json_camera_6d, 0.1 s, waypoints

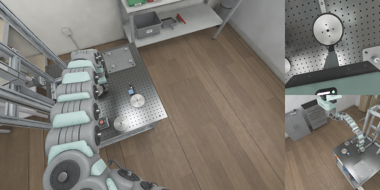R -265 -72 823, -5 39 92, -34 -87 35, 0. Base. Camera 1666, 0 -37 -93
{"arm": {"position": [-0.265, -0.072, 0.823], "rotation": [-0.938, 0.300, -0.175, -0.344, -0.871, 0.350], "gripper": 0.000}, "base": [0.000, 0.000, 0.000]}

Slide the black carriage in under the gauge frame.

{"arm": {"position": [-0.320, -0.053, 0.817], "rotation": [-0.921, 0.241, -0.307, -0.345, -0.870, 0.351], "gripper": 0.000}, "base": [0.000, 0.000, 0.000]}
